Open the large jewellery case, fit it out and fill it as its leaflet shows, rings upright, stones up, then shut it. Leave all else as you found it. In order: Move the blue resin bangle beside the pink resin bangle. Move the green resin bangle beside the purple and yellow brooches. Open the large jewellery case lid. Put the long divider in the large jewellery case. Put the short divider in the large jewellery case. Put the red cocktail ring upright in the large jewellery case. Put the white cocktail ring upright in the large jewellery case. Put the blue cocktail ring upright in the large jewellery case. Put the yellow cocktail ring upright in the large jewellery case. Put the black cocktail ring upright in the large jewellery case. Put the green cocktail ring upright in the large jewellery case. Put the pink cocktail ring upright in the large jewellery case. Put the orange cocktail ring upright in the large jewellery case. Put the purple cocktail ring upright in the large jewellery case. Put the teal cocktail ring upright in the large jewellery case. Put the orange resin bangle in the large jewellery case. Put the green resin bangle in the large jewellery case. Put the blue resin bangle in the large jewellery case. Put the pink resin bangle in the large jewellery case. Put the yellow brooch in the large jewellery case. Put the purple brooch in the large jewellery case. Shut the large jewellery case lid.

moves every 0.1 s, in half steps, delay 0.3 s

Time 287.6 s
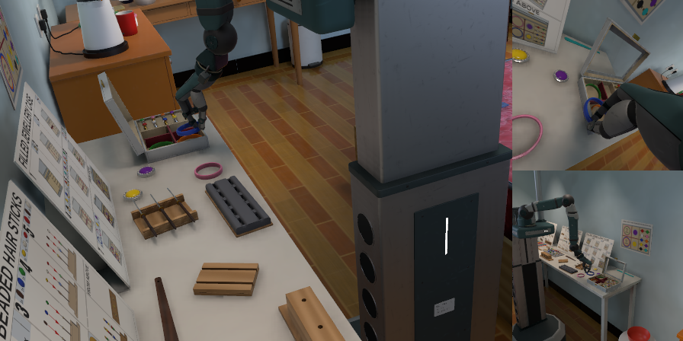C528 R448632567507600496412508547000t515539624i516554625m507545563e480489555

hold
hold
hold
hold
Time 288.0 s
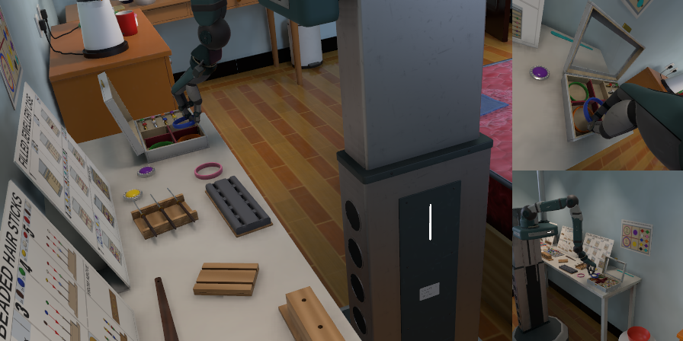C528 R444632577507600496412508547000t515539624i516554625m507545563e476489564

hold
R501502497
R502520499
R502538499
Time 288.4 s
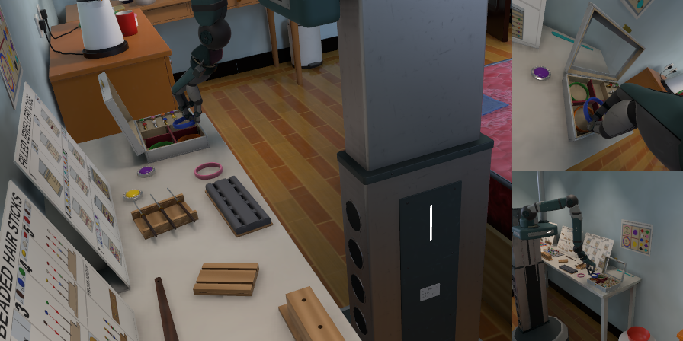C528 R445632577507600496412508547000t515539624i516554625m507545563e476489564

R502540499
R500534500
R499528503
R497522503
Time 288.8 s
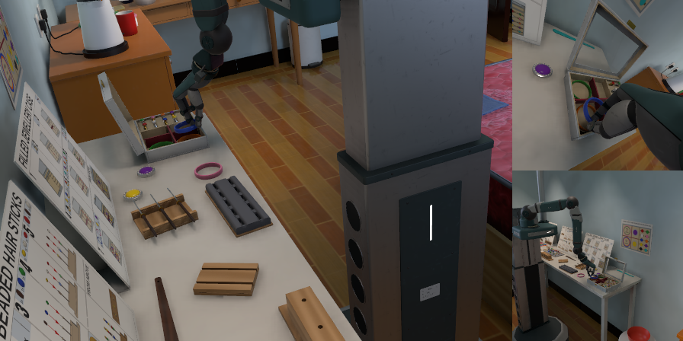C528 R445636576507600496412508547000t515539624i516554625m507545563e475493564

R499514503
hold
R502500499
hold
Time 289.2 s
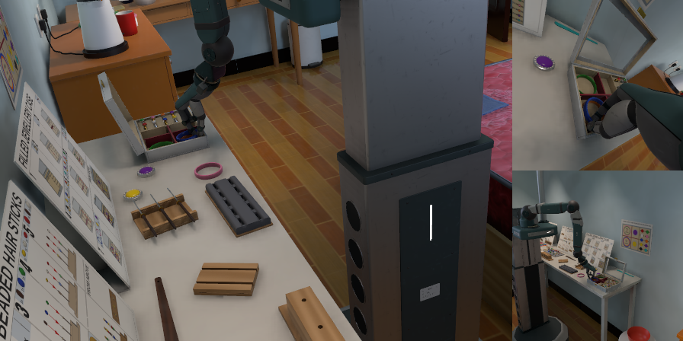C528 R445642577507600496412508547000t515539624i516554625m507545563e475500565

Rt501506498i501494498
R498498501t500502499i500498499
Rt500499500i500501500
R498494501t500497500i500503500
R500490500
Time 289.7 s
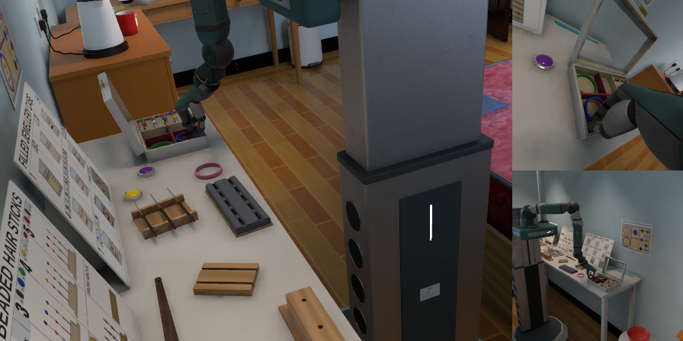C528 R445643577507600496412507547000t515539624i516554625m507545563e474500565

R500480500
R500470500i499502500m500500502
R502466499m500499505
R502468499m500499504
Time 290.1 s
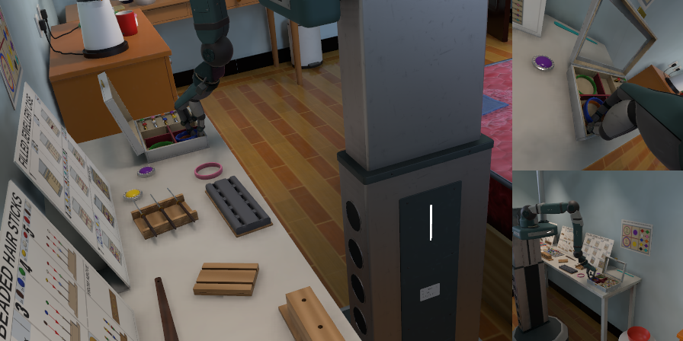C528 R444642577507600496412508547000t515537624i516556625m507545563e475499565

R502482499m500499507
Rt500499500
Rm499500505
hold
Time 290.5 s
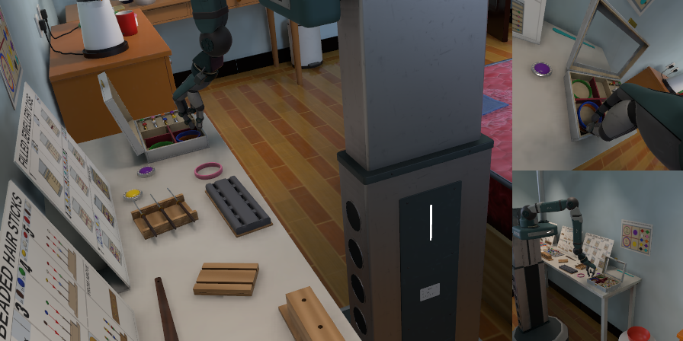C528 R444635577507600497412507547000t515536624i516558625m507544567e476493564

R501500497t500496500i499504500m500500502
R509500486501498502500
R517500467501494504500
R527500448504490505500i500502500
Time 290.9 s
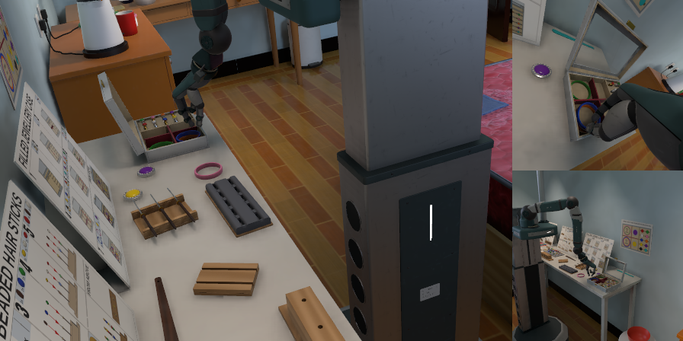C528 R444634577507600496412508547000t515535624i516558625m506543573e476492564

R534500435503488507500
R535500432503488507500
R535500437503488507500
R526500451502490506500
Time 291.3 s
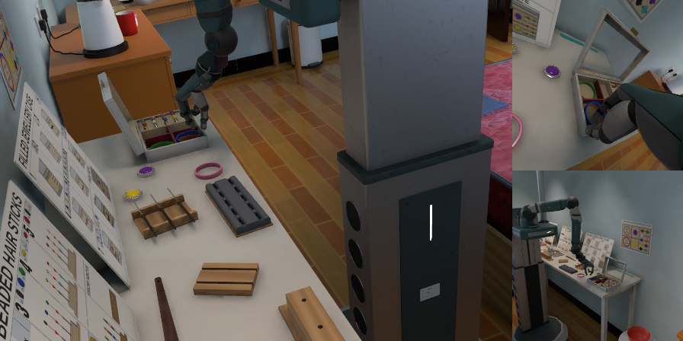C528 R448634570504600498410505543006t515532624i515562625m507543574e474492562

R516502465501494504500
R508502482
hold
R499500498500500500500
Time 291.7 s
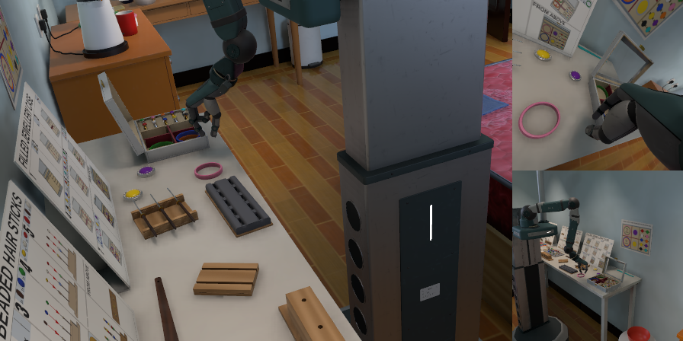C528 R455634558499600501406499535006t515532624i516562625m507543574e471495555

hold
B499500500
B490500500
B475500500
B461500500
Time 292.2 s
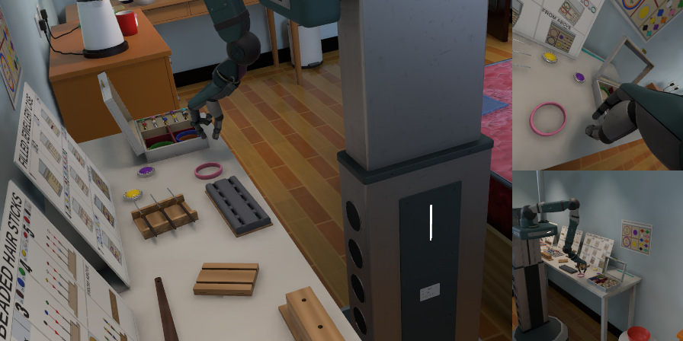C528 R456635555498600501406498534006t515532624i516562625m507543574e470496554

B456500500
B461500500
B475500500
hold
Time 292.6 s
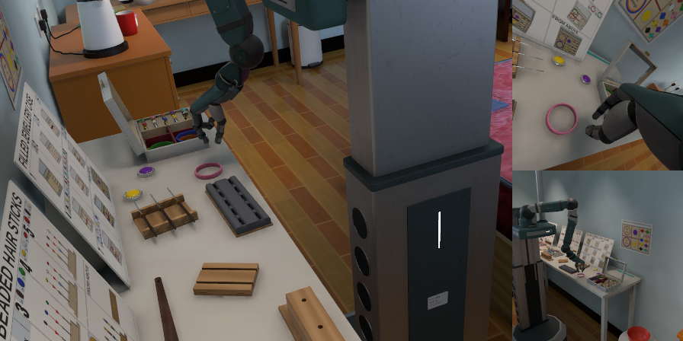C528 R458635547498600500406498534006t515532624i516562625m507543574e473496545

hold
hold
hold
hold
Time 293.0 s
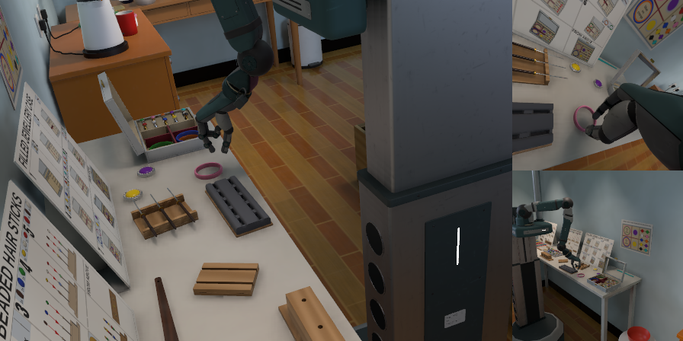C528 R462634535498600501406498534006t515532624i516562625m507543574e477496534

hold
hold
hold
hold
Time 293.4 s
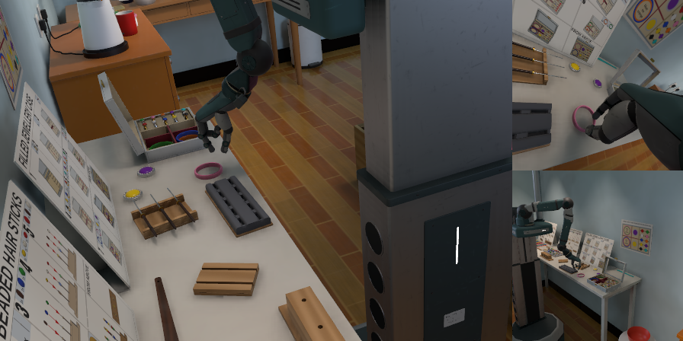C528 R462634535498600501406498534006t515532624i516562625m507543574e477496534

R500518500
R498538501
R496548501
R497550499
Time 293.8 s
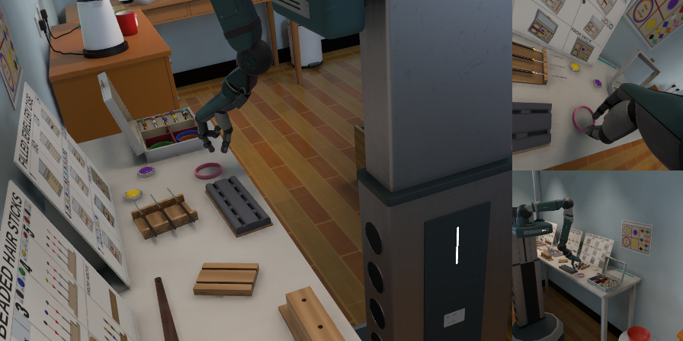C528 R462635536498600501406498534006t515532624i516562625m507543574e477496534

R499542498
R500530500500500500500
R501516502
hold
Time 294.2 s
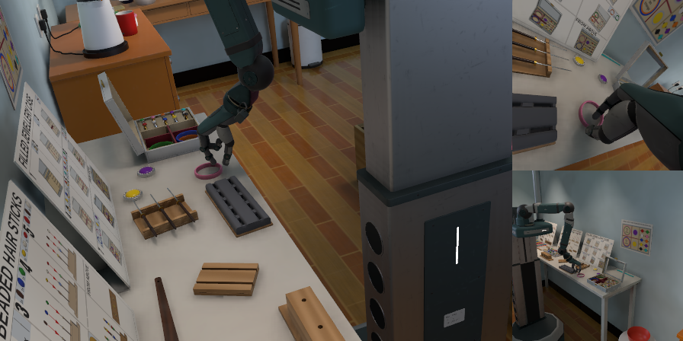C528 R462644536498600501406498534006t515532624i516562625m507543574e476505535

hold
Rt500504500i500496500
hold
Rt500504500i500495500
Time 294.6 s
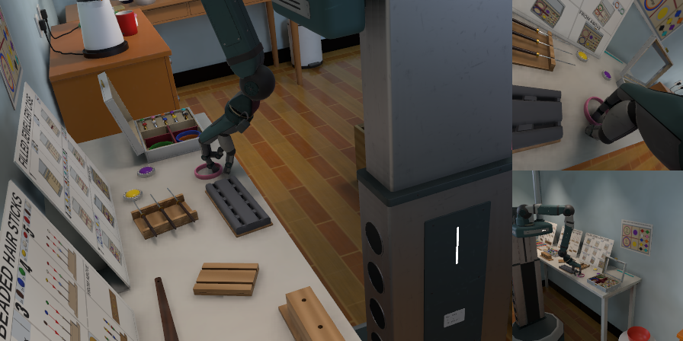C528 R462648536498600501406498534006t515532624i516562625m507543574e476509535

Rt500504500i501495500
Rt500504500i501495500
Rt500504500i501495500
Rt500504500i501495500
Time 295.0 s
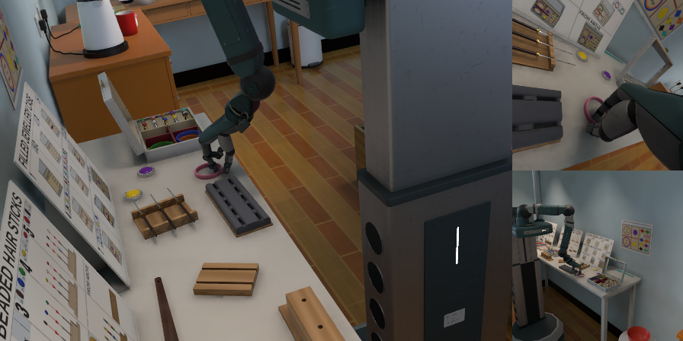C528 R462648536498600501406498534000t515535624i516558626m507543574e476509535

Rt500501499i500498499
Rt500505498i500494497m500500499
Rt501507497i501492496m500500497
Rt501509497i501495497
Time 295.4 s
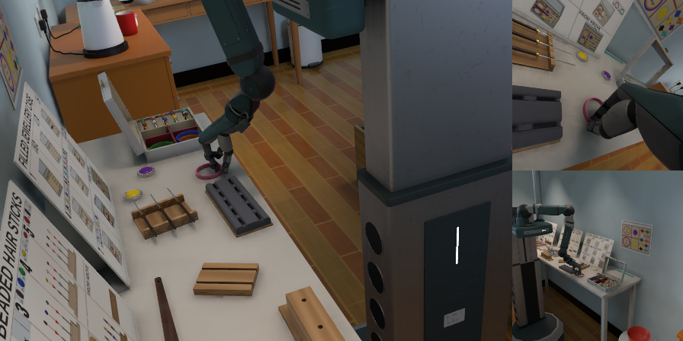C528 R462648536498600501406498534000t515538625i517554626m507543574e476509535

Rt501508498i501496498m500500497
Ri501497498m500500497
Ri501497498m500500497
hold
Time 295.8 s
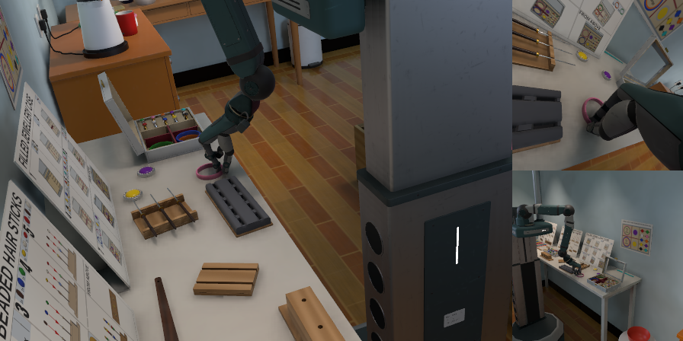C528 R462648536498600501406498534000t515537624i517551625m507543571e476509535

R502500499i500497498m500500497
R500490500
R500476500
R500458500t501509497m500500497
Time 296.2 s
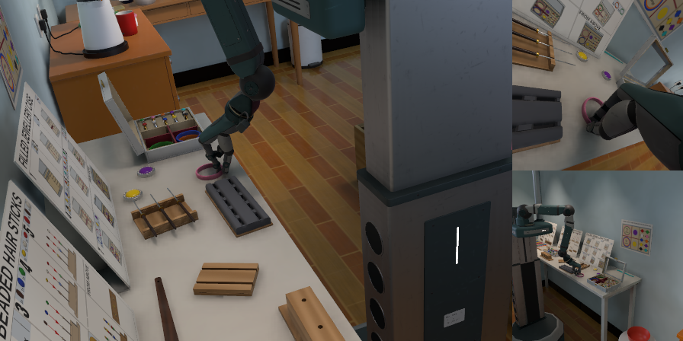C528 R462648536498600501406498534000t515537625i517551625m507543568e476509535

R500444500
R500448500
R500462500i501497498m500501498
R500478500
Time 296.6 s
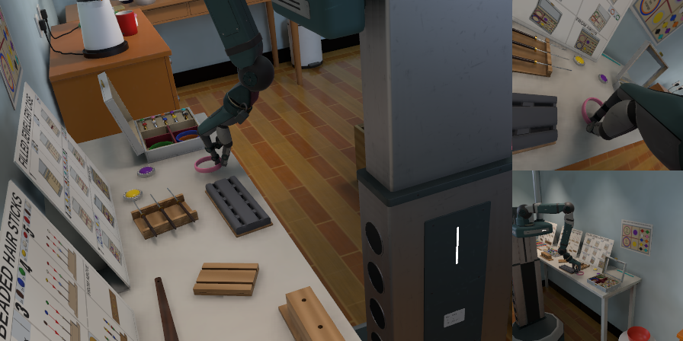C528 R462641536498600501406498534000t515537625i517551625m507543565e476504535

hold
R500500500
hold
R497500503
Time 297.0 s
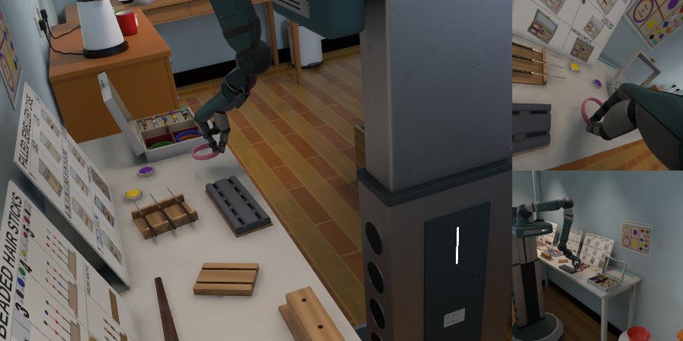C528 R462634536498600501406498534000t515537624i517551625m507544563e477495534

R486496519500504500500
R472490537499508498500
R456486558499510496500
R443484574499512498500
R438486583499512498500
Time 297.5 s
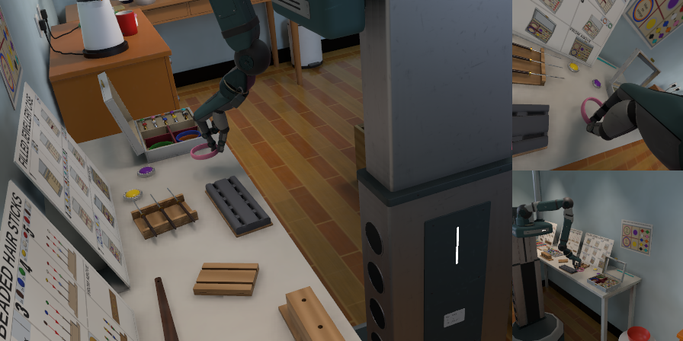C528 R460634537498600501406498535000t515537624i517551625m507544563e477495535

R436488583499512496500
R436492583499510496500
R437496585499510496500t502509497i500497498m500501500
R437498585499508496500
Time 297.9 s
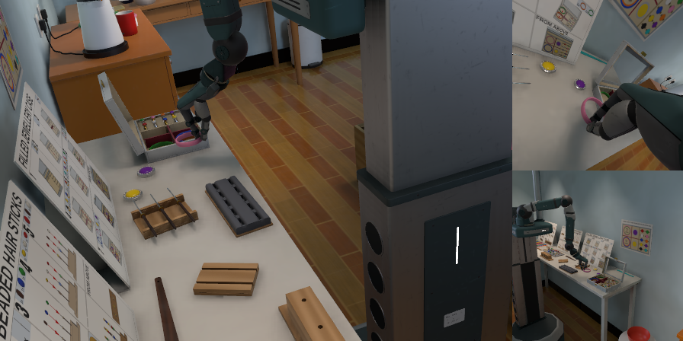C528 R449631552500600500410501543000t515537624i517551625m507544563e481491541

R434500584499508496500
R437504581499508498500
R442506577499506498500
R457504560499504498500
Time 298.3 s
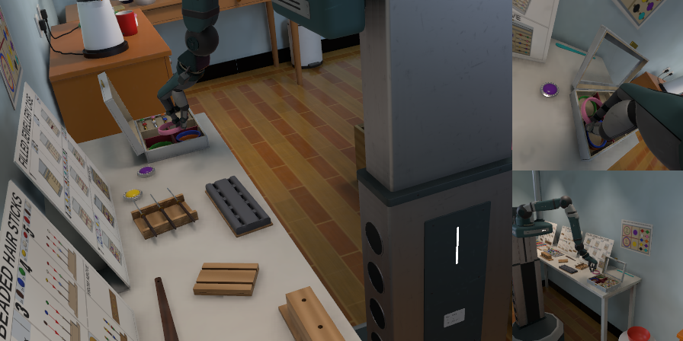C528 R435630570504600498413504549000t515537624i517551625m507545563e483493547

R471502540499504498500
R486502519
R496500506
hold
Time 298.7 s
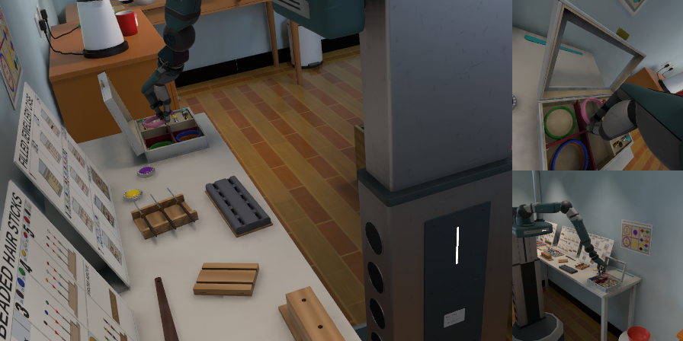C528 R423631585506600496416507553000t515537624i517551625m507545563e484501551

hold
B499500500
B490500500
B476500500
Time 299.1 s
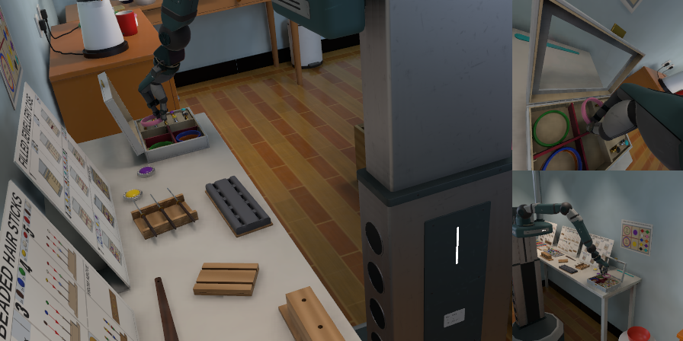C528 R421632588506600496416508554000t515537624i517551625m507545563e484503552

B463500500
B460500499
R502498499 B467500499
B483500500
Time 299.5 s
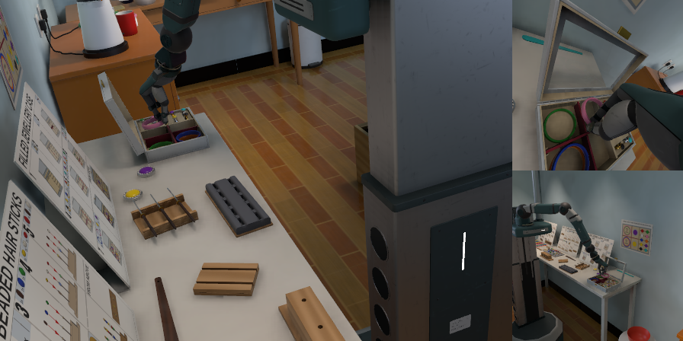C528 R423632582507600496416508554000t515537624i517551625m507545563e486503547

hold
hold
hold
hold
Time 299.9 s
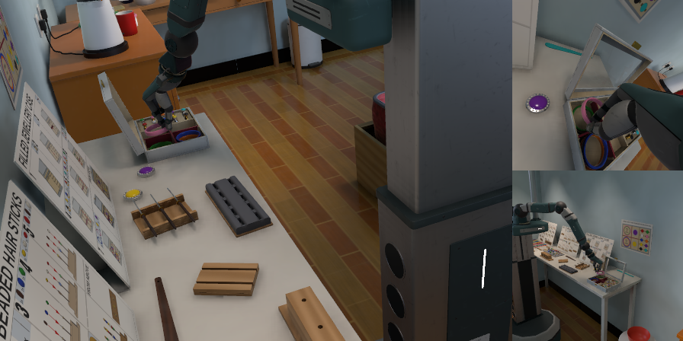C528 R427631570506600496416507554000t515537624i517551625m507545563e490503535

hold
hold
R498522501
R497540499
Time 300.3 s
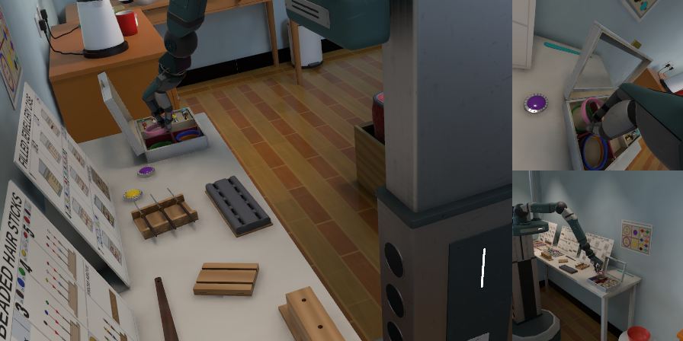C528 R427631571506600496416507554000t515537624i517551625m507545563e490503535

R499542498
R500534500500500500500
R501530502
R501524502
